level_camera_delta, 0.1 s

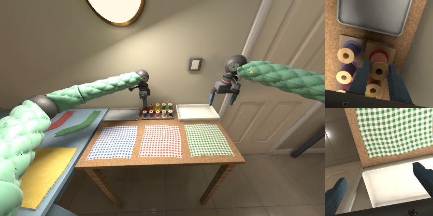R 333 338 519, 0 100 0, -100 0 -4, 110. L -130 448 679, 0 100 0, -2 0 100, 29. Base. Camera 532, 0 58 81, 100 0 0

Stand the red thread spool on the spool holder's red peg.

R500500500500500500500 L500506500500500500493
